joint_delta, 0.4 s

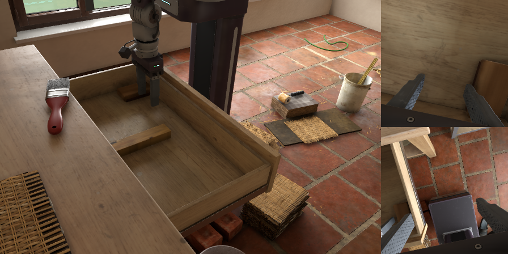R joints -28 28 95 0 57 28, 407 1 268, 0 0 -100, 0 -100 0, 110. L joints 17 52 127 -2 1 -15, 331 271 37, 0 0 -100, 0 -100 0, 69. Torso joints 656. Camera 767 1077 599, -49 -64 -60, -82 57 5

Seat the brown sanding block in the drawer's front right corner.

L454542499517457529500
